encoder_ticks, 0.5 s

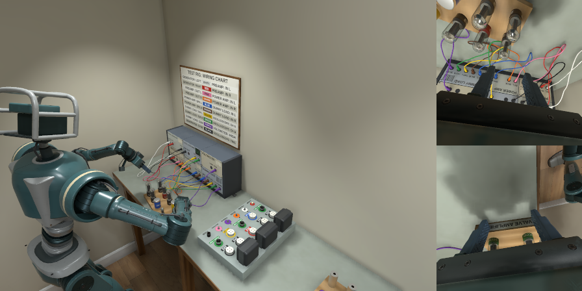R joints 51 62 -80 105 78 -52 -35, 408 -233 820, 10 36 -93, -96 27 0, 76. L joints 57 32 -61 114 40 -90 53, 505 89 998, 53 -13 -84, 22 98 -1, 51. Torso joints 448. Base. Camera -278 -1027 1779, 71 54 -44, 60 -80 -2
2623,2756,1133,3241,2938,1461,1648,76,2692,2411,1358,3342,2505,1024,2653,51,448,0,0,2048

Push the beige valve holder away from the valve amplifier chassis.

2640,2694,1138,3196,2942,1433,1644,76,2692,2411,1358,3342,2506,1024,2652,51,448,0,0,2048
